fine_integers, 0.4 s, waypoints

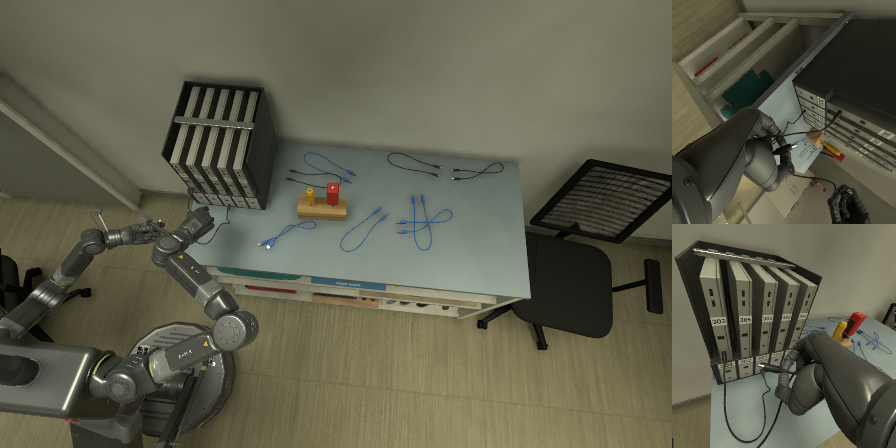R 556 -276 229, 40 25 -88, 76 -63 16, 0, tips 17 37 106, 19 51 107, 6 45 62, -10 42 56, -22 41 51. L 544 -106 134, 19 -96 22, -44 11 89, 0, tips 18 -35 107, 19 -55 108, 7 -45 62, -10 -43 55, -22 -41 51. Base. Camera 152 -770 1354, 35 3 -93, 10 -99 1
55612,-27601,22879,-26882,-13225,-7560,0,1719,3707,10560,1927,5096,10722,630,4492,6243,-974,4228,5642,-2183,4144,5120,54406,-10615,13356,13613,-1520,5250,0,1808,-3466,10670,1867,-5453,10821,654,-4473,6249,-1009,-4336,5544,-2199,-4150,5071,0,0,0

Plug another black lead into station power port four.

58146,-31586,15911,-29404,-4896,-7877,0,1924,4813,10049,2201,4012,10031,629,4494,6236,-988,4160,5663,-2151,4148,5117,54922,-11673,10414,13138,-647,4942,35,1943,-4142,10358,2005,-4813,10424,654,-4478,6244,-1022,-4363,5529,-2156,-4150,5066,0,-7,0
